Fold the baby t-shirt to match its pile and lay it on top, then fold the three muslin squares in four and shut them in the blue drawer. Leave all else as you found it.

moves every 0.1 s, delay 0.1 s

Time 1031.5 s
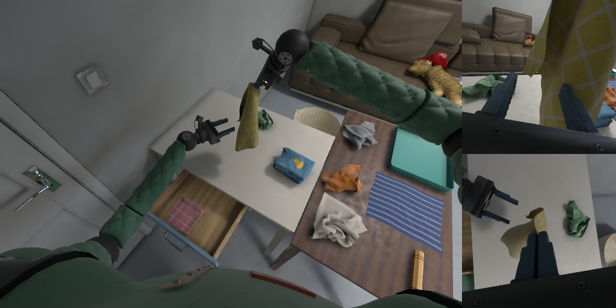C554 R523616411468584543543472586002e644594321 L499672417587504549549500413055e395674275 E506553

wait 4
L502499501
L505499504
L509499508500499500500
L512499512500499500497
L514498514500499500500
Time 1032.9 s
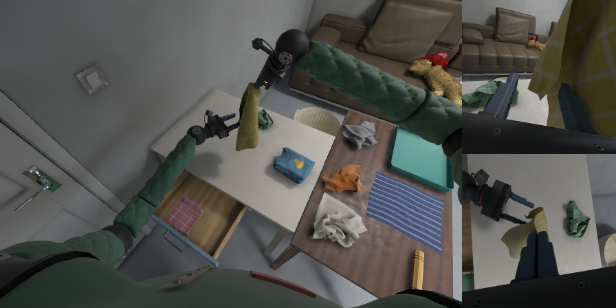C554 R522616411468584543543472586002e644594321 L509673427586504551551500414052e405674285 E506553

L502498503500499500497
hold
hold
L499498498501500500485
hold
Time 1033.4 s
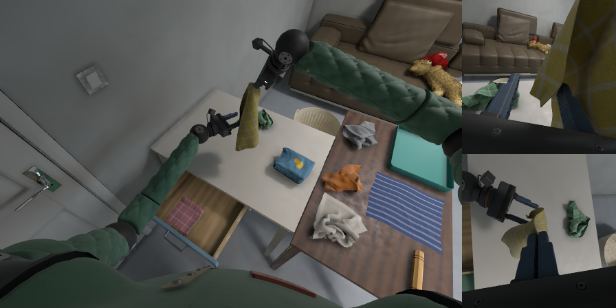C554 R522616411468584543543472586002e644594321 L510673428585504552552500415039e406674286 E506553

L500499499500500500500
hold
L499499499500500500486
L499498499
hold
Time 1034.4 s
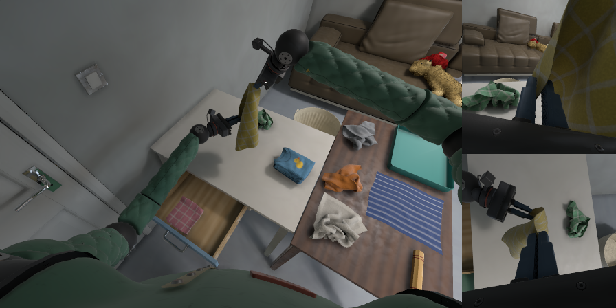C554 R522616411468584543543472586002e644594321 L510673428585504552552500415009e406674286 E506553

hold
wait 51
R499499497 L496498498501500502500
R499500494500500501500 L492497498501500505500e488492510
R499500493499501501500 L489496498502500507500e482489512
R498500493499501501500 L489495498502500507500
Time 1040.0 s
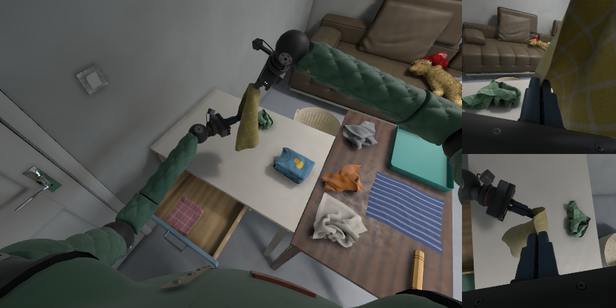C554 R522617410468584543543472586002e645594320 L509673428585506552552502415002e403673287 E506553

R498501492 L487495498502501508500
R499502491500500502500 L486494498502501509500
R499503490 L485493498503501510500
R498504489499501502500 L485494497503501511500
R498504489499501502500 L483493498503502512500
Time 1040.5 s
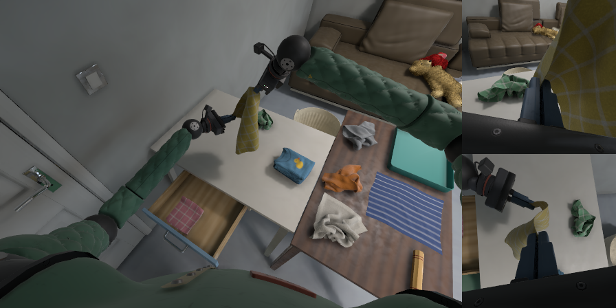C554 R522619405466584543545474586002e646597317 L502671427584519552549516414002e387665291 E506553

R498504490499501502500 L483493497503502512500
R498505490499501502500 L483492496503502513500
R497506489499501502500 L482492496503503513500
R497507488499500503500 L481492496503503514500
R497508488 L482493496502503514500
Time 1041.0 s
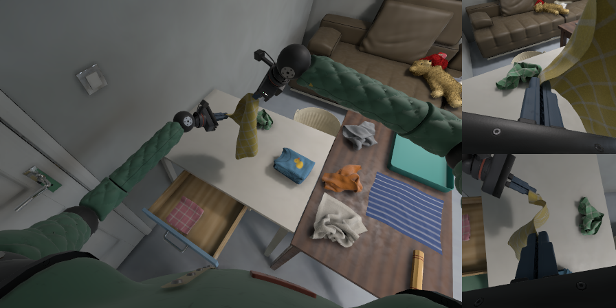C554 R521622400464583542547478585002e648600314 L492668426579535550540531414002e375657295 E506553

R498509488500501502500 L482492496502504514500
R497509488499501503500 L481492496503505514500
R497510489499501503500 L481492495503505514500e483479514
R497511489499501502500 L481492494502505514500
R496513488499501502500 L481491495502506515500
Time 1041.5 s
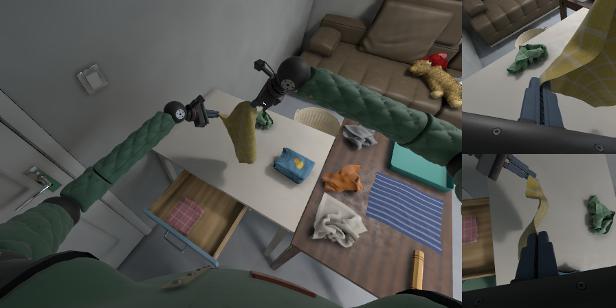C554 R519628395460582541549481585002e649605311 L482664425572552547524544413002e364646300 E506553

R495512489499501503500 L483493494502506514500
R495513490499501503500 L483492495502506514500
R496514490499501503500 L484493493501507514500
R496514490 L484492494501507514500
R496514491499501502500 L484493494501507513500
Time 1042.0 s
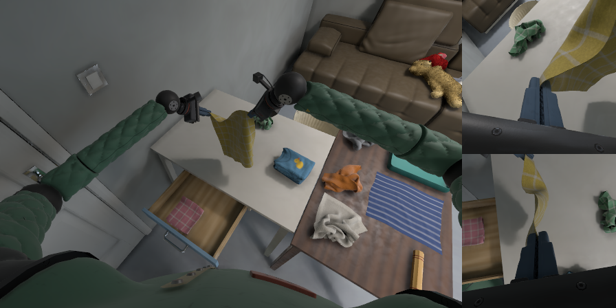C554 R517636390457581540551485585002e649610307 L473661422561568541502550413002e357636304 E506553

R495515491499501502500 L485493494501507512500
R495515491499501503500 L486494493501507512500
R495514491 L487494493500507512500
R495513492499500502500 L488494493500506511500
R495514493499500502500 L488493495500506511500
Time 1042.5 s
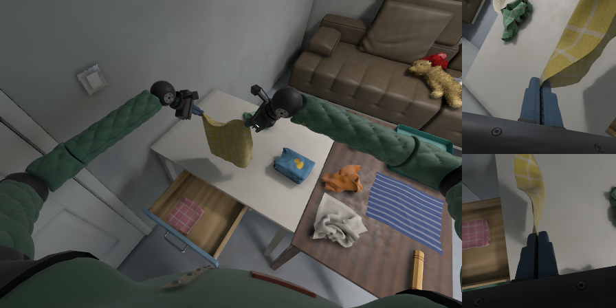C554 R514644386455580539553488584002e648616304 L465659420549580535480549415002e352628308 E506553

R496514493499501502500 L489495494500506510500
R496513494500501502500e497507498 L490494494500506509500
R496511494500501502500 L491496494499506508500
R496510494 L492495494499506508500
R496509495499500501500 L494495495499505507500
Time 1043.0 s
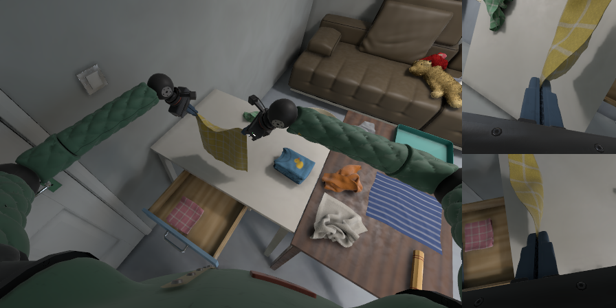C554 R511651384453579539554491584002e648619302 L459657417540587530464545418002e350623310 E506553

R497508496499500501500 L495496495499504506500e502492510
R497506496 L496497496499503505500
R499503497500500501500 L498497497500502503500
hold
R501499498
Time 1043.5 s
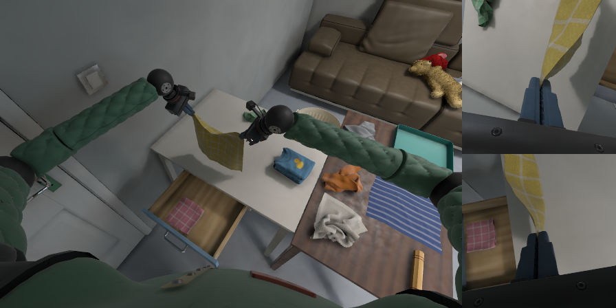C554 R509655382452579538554493584002e646622301 L457656416533590527455540420002e348619313 E506553

hold
hold
hold
hold
L502498499
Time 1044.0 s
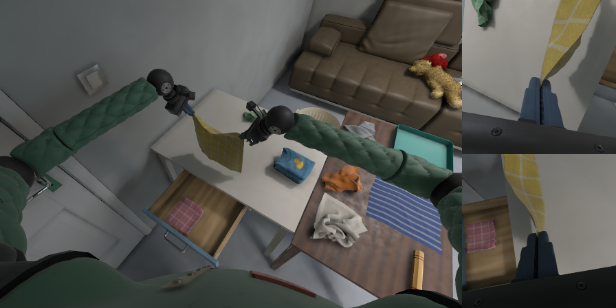C554 R509655382451579538554493584002e647622301 L457656416533591527455540420002e348619313 E506553

hold
hold
hold
hold
hold
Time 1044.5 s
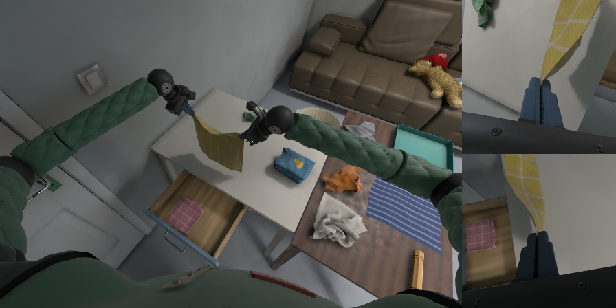C554 R509655382451579538554493584002e647622301 L457656416533591527455540420002e348619313 E506553

hold
L501499498
R500502497 L500502497499500501500
R499506495 L498506495498500501500
R498511492 L495511494497500502500
R498515490499500501500 L494514493496501503500
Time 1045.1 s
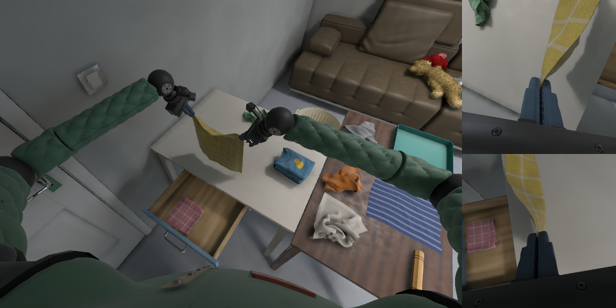C554 R509657381451579538554493584002e646623300 L456657415532591525454539420002e348619313 E506553

R499516491 L495515493496501503500
R500516493 L497515495497500502500
R503513500499500501500 L501512501498500502500
R505510506 L505510506
R509508512 L509508511499500501500
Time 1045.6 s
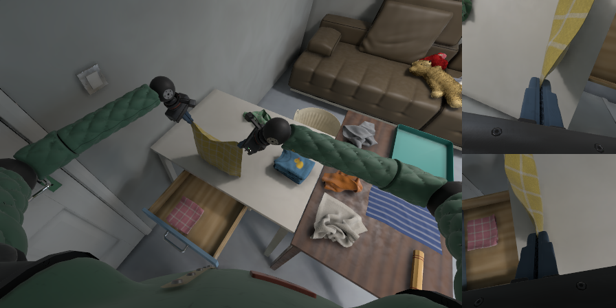C554 R508665379450578537554495584002e646627297 L454665414529594520452532418002e350621313 E506553

R511508514499499500500 L511508515
R512508515499499501500 L512506516
R512507515499500501500e500494506 L511506516
R512507516499500501500 L512507516
R512506518 L512507517
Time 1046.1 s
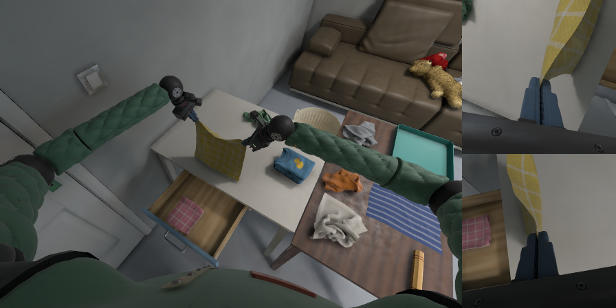C554 R513670386449579535553497584002e647625297 L459670421528594518452530418002e357624318 E506553

R513508518499500501500 L513507517
R513509517498500501500 L512508517
R513511517498499501500 L513511518e525504517
R512513518499499501500 L512513518e525504516
R513516519499499501500 L513516518501500499500e527506515
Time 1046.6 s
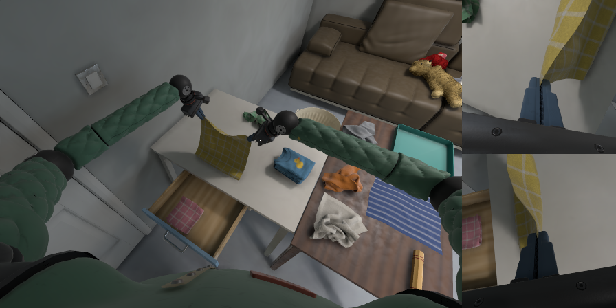C554 R520676397447579532552500585002e646623299 L466677432528594519452530418002e369627326 E506553

R513518519 L513518519502500499500
R512517518499500501500 L513516518
R511516515498500501500 L511515516502500499500
R509512511 L508511511
R506507507 L505508506
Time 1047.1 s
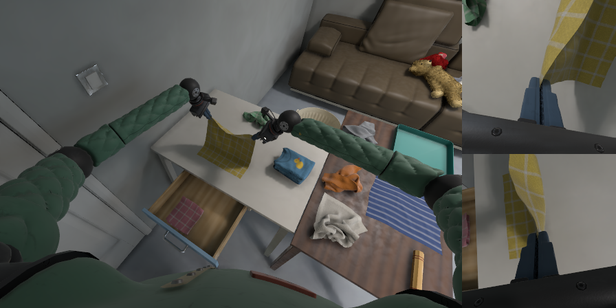C554 R526686406446579530552503586002e644624300 L472686441529593520452533418002e377630329 E506553

R503502503500500500500 L503502503
R500499500
hold
hold
hold
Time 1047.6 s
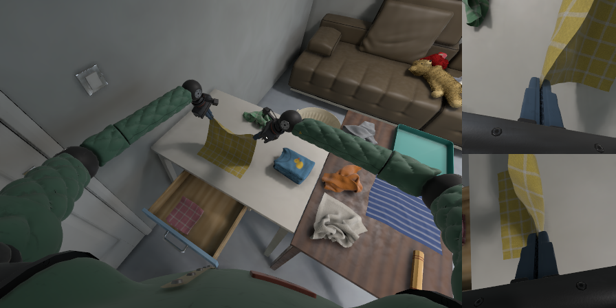C554 R527688409445579529551504586002e643625301 L473688443530593521452533419002e380631330 E506553

hold
R499499499 L499499499
hold
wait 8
R500499499 L500499499
R501502501 L501502501
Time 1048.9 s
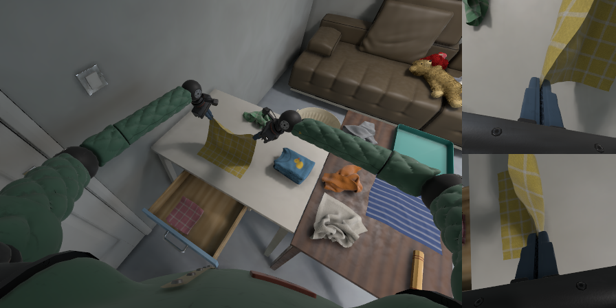C554 R527688409445579529551504586002e643625301 L473688443530593521453533419002e380631330 E506553

R502506504499500501500 L502505504501500500500
R504511509499499501500 L504511509
R506516513499499501500 L506516512
R508520515498500501500 L508520515
R508522515498500501500 L508521516501500499500
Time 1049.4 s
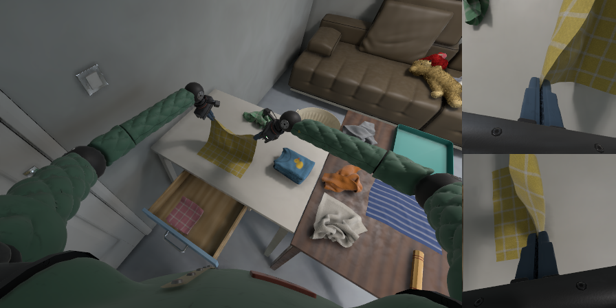C554 R530696414444578527550507586002e639627303 L475696449530593521453534419002e387633333 E506553

R508521515499499501500 L508521514
R508520513499499501500 L507520513
R508520512498500501500 L508519512501499500500e530501513
R507520511 L508519511
R508521512499499501500 L507520511501500500500
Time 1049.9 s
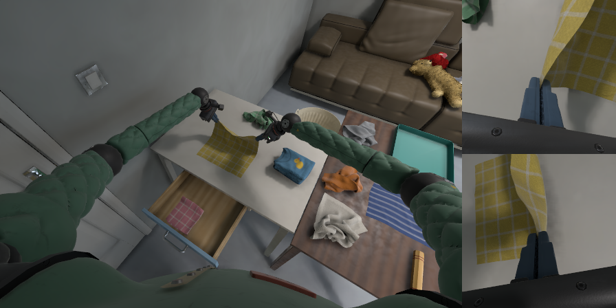C554 R534707422442578524549510586002e633631305 L479708456531593522453535419002e398634336 E506553

R508522513498499501500 L508521512
R508523512498500501500 L508522512501500500500
R509522512498500501500 L508522511
R507519510 L507519509
R506515508499499500500 L505516507501499500500
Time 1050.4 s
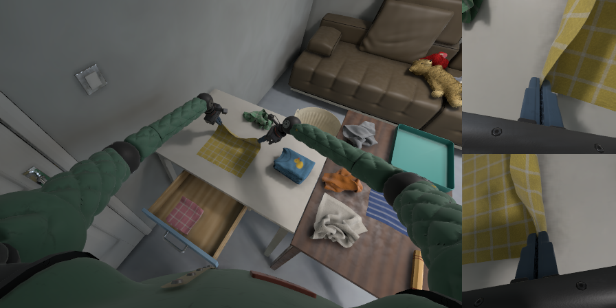C554 R538719428440577520548515587002e625634308 L483719462531592523453536419002e409635339 E506553

R504510505 L503510505
R503506504 L501506502501500500500
R500502501500500500500
L499499499
R500498499
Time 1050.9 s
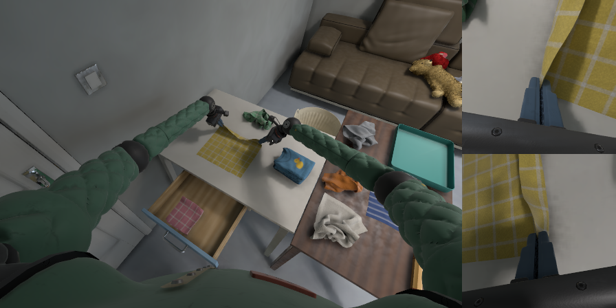C554 R539724431440577519547515587002e620636310 L485724464531592524453537419002e416636340 E506553

hold
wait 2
R499496498 L499495497
R498493496 L498493496501500499500
R497491495501501499500 L496492495
R497491495 L497491494
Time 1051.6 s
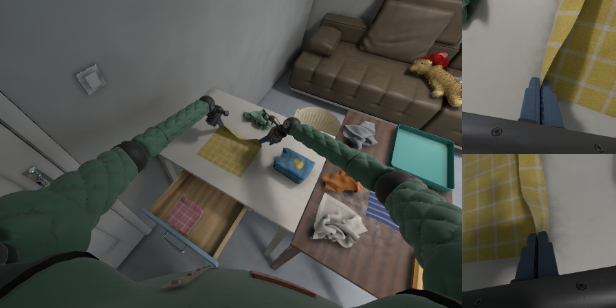C554 R539723430440577519547515587002e621636309 L484723464531592525454537420002e414636339 E506553

R497491494 L497491494
R497491494501500499500 L497492494501500499500
R496491494 L495492493e499497502
R495491493501500498500 L496491492501500499500
R495491492501501498500 L495489493501500499500
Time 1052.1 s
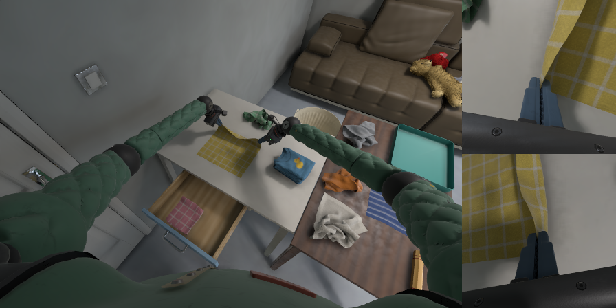C554 R538719428441578521548513587002e625634308 L483720461532591525454539420002e408637337 E506553

R495491491 L494491492501500499500
R495491491501501499500 L495491491
R495492491 L495492490501500499500
R494492491501500498500 L494493490501500499500
R493492490501500498500 L494493490501501499500
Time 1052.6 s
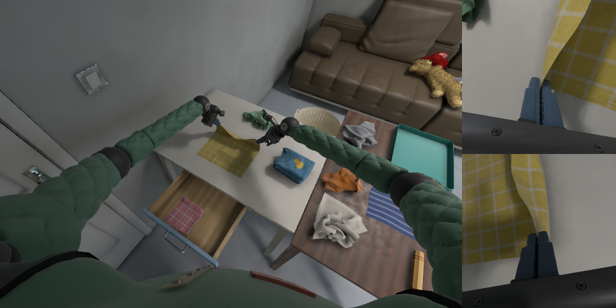C554 R535715424444579524550510586002e629633307 L480716458534590527455541421002e400638334 E506553

R493492490501501498500 L494492490501501499500
R494492489502501499500 L494492490501500499500
R494492489502501499500 L494493489501500499500
R494493489501501498500 L493493489501500499500
R492493488501500498500 L493493489501500499500
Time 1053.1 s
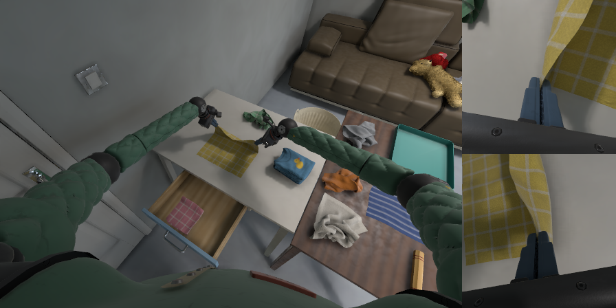C554 R532712419446580527551506586002e633631305 L477713453535589529455543422002e393639330 E506553

R493493488501500498500 L493493489502500499500
R493495487501501498500 L492495488
R492495487502501498500 L493496487501500499500
R492497487502501498500 L493496487501500498500
R492497487 L492497486
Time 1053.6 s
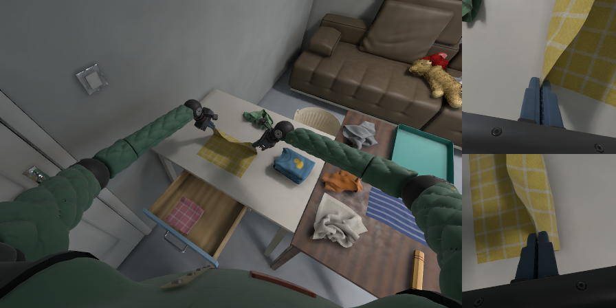C554 R528709413450582529553501585002e635631303 L473710447537588531456546423002e383640323 E506553

R492498487501501498500e497501502 L493498486501500499500e493500495
R492499486502501498500 L492499487502500499500
R492500486502501498500 L492500487
R492501487 L493501487501500499500
R492502487501501498500 L493501487501500499500
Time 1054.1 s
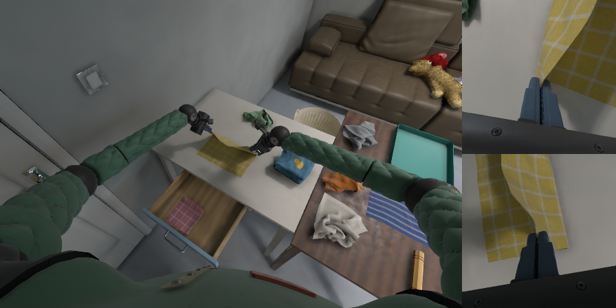C554 R524709406454582532554497584002e636632301 L469710440538586533457548424002e376641318 E506553

R493503487502501498500 L493503487501500499500
R492503486502501498500 L493503487502501499500
R492502487502501498500 L492503488502500499500
R493504487 L493504488501500499500
R493505487501501498500 L494505488501500499500
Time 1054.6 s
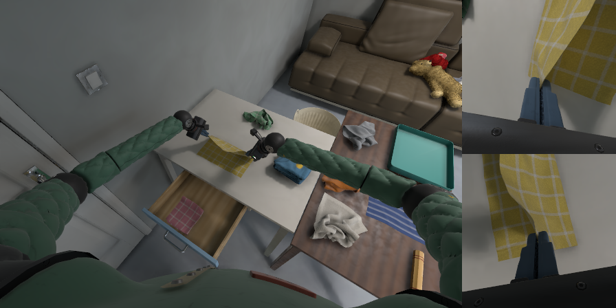C554 R519711400457583536555493583002e635636298 L465712434540585535458551425002e371642312 E506553

R493505488502501498500 L494505489501500499500
R493505489 L494505489501500499500
R497504492501500499500 L497504492
hold
hold
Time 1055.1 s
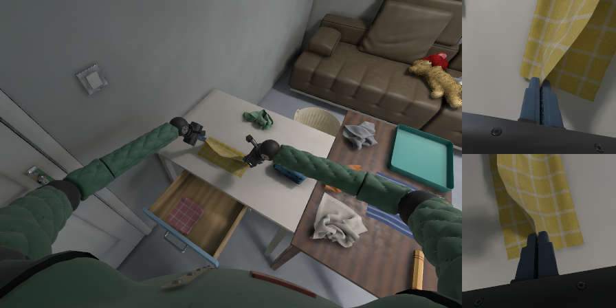C554 R517714395459583538556490582002e634639296 L462716430542583536459553426002e368643308 E506553

L501498499
hold
hold
hold
R501498498 L501497499
hold
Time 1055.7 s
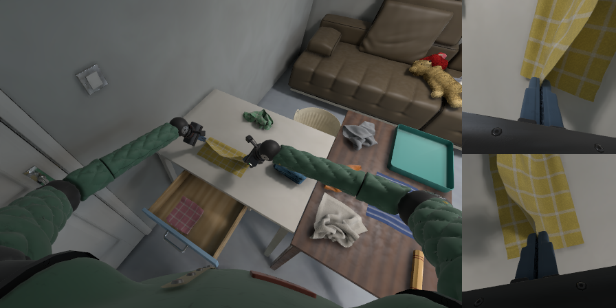C554 R517714395459583538556490583002e634639296 L462716430542584536459553426002e368643308 E506553

hold
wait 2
R498502495 L498502495501500500500
R496506491501501499500 L496506491502500499500
R494508489502501498500 L495508489
R494508490502501498500 L495508490501500499500e500501498
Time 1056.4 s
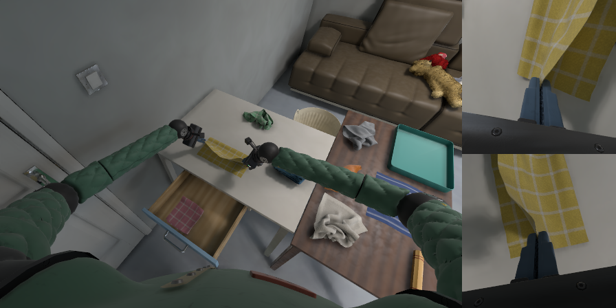C554 R515717393461583539556488582002e633641295 L461718427542583537459554427002e366644305 E506553

R495509490501501498500 L495508492
R496509492501501499500 L496509493501500499500
R496509492502501499500 L497509493
R497509493 L497509493501500500500
R497509493501500498500 L497508494502500500500
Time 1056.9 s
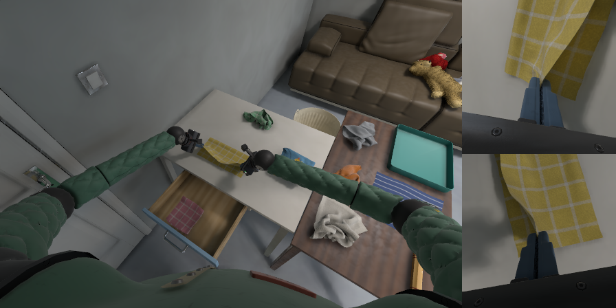C554 R513722389463584541557485581002e631645292 L459723424543582538460555427002e365645303 E506553

R498508494501501498500 L498508494
R498509494501501499500e493504502 L498508495501500499500
R498509495501501499500 L499508496
R498508496501500499500 L499507496
R499508496501500499500 L500507496501500500500
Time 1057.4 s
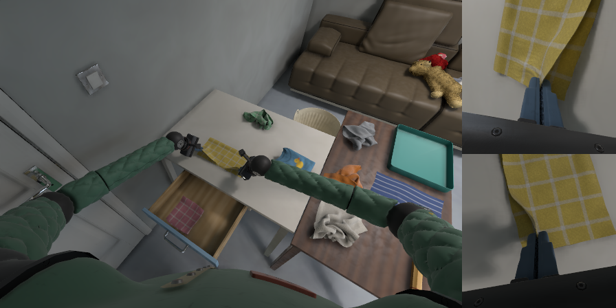C554 R511727387466584543557482580002e629647291 L458728422544580540460557428002e365646300 E506553

R500507496 L500506497
R499506497501501499500 L500505497501500499500
R500503498 L499502498
hold
hold
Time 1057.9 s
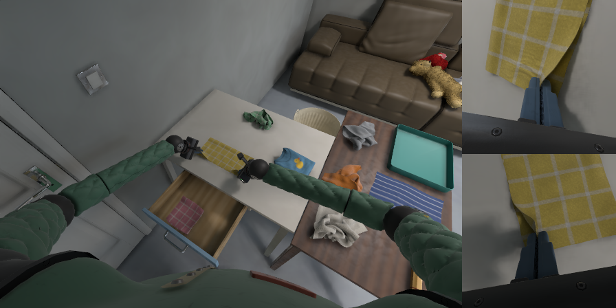C554 R511731386468584544558481579002e627650290 L457731421545579541461558429002e365648299 E506553

hold
R500498499500500500510 L502497499500500500507
R500498499500500500512 L501496499500500500512
R500497499 L501496499
L500496498500500501513
R499498497 L499498496
R498499494 L498499494500500500500
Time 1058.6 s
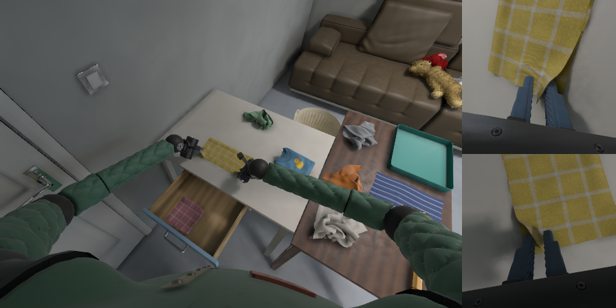C554 R511730386468584544558481579014e627650290 L457730421545580540461558429016e365647299 E506553

R495500490 L496498491
R494500487500500501503 L494498488
R492501485 L493499486
R493500485499499501500 L492499485
R493499488498499501500 L492499486
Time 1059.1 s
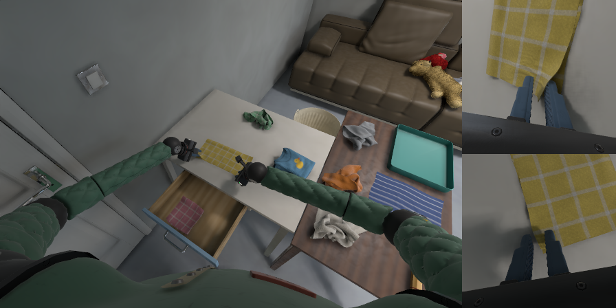C554 R508731381467584544558481580017e626652287 L454730417545580540461558429016e361647295 E506553

R496499492498500501500 L494498488e494496498
R498495496496501501500 L496494489500502502500
R500488499494503502503 L497489490501504504503
R501481502492506502500 L500482489501506506500
R502477503490508502505e498492515 L502478489502508507506
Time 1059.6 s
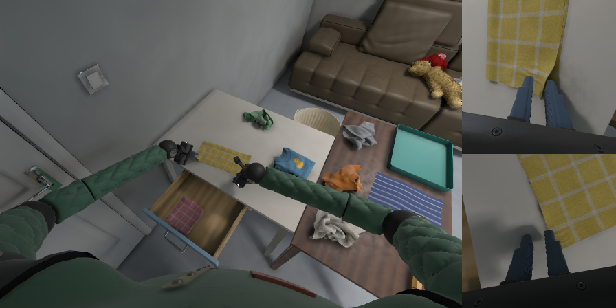C554 R505728378466586538560489579018e626651288 L451728410543581539456557431016e355643292 E506553

R501478505489510502500 L504479491502509508500
R501484505489510502500 L505485492501509508500
R501491503493506501500 L504491495501506506500
hold
hold
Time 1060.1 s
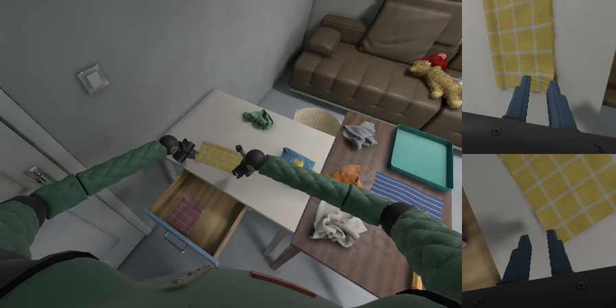C554 R506720381468590529571503571022e625649293 L452721407538585536441553439022e352639294 E506553

R500498498
R500498498500501500500 L501498498
R500499500499501501500 L502498498500501500500
R500499503498502501503 L502498498500502501503
R500499506497503500500 L503499498501503502500
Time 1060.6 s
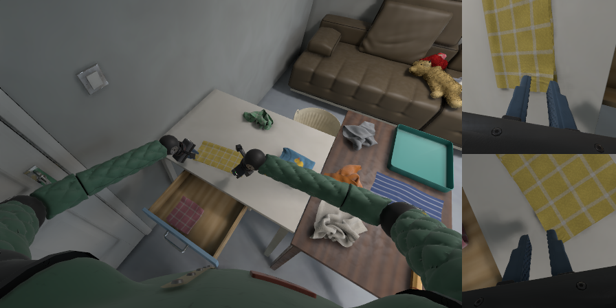C554 R506720381468590528571504570022e625649293 L453720407539585536440553440022e352639295 E506553

R499499507496504500505 L505499497501504504504
R498498509495506500500 L507499496502505505500
R497498512494507501500 L508498496502506506503
R497498515492508501500 L509498495502507506500
R497498516491509500506 L509497495502508507503
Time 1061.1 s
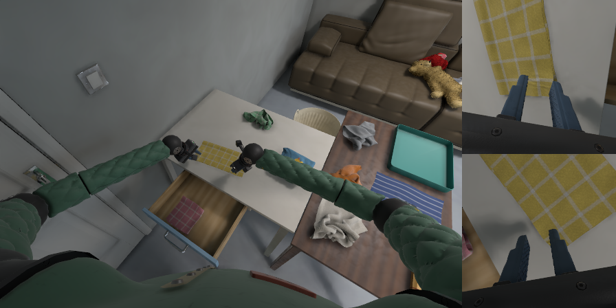C554 R505720385469592523577510563027e620650296 L455721405535587535432550446029e353639296 E506553

R496498518491511500500 L511498494502510508500
R495499519491512499503 L511499494502511508504
R496499520490512499500 L512498494502511509500
R495498520490513499504 L512498493502512509503
R495497521490514498500 L513498493502513509500e511496518
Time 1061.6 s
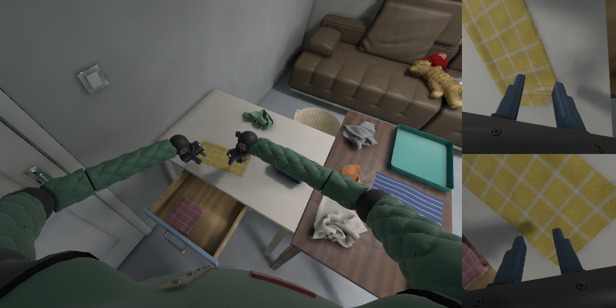C554 R502721397474596511589520541039e607649306 L461720403528590532416539463039e357638301 E506553

R495498520490514498503 L512498494501513509504
R494498520490514498500 L513498494501513509500
R495498520490514497503 L513499494501513509500
R494497520491514496500 L514498494501513509500
R494499518491514496500 L513498494500513509505
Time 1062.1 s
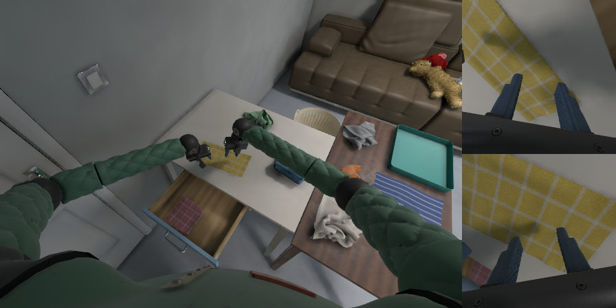C554 R499720408479598499597521513046e592647315 L467721400520594529404525486043e361636308 E506553

R494498517492514496500 L512498494500514509500
R495498515492513496504 L512498495500514508500
R495498512493512496500 L512498495499513507500
R495497511494512496500 L511498497499512506500
R495498508496511496500 L509498498499511506500
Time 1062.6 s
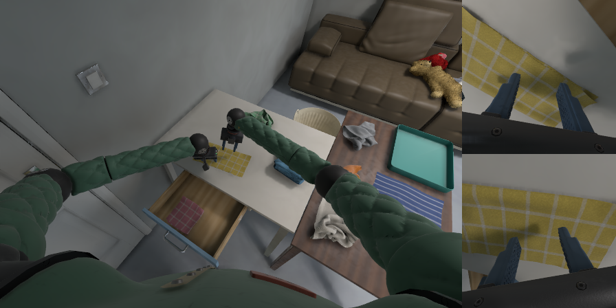C554 R496721416484598489598515489050e580643322 L473721397514596525401512508048e365635314 E506553

R495499506497510496500 L509499498499511505503
R495502503497510496500 L510502500499511504500e514497516
R494505502497509496500 L511506502499511504500
R495511500498509495500 L512510505499511504500
R495514500498509496500 L512515506498510504500
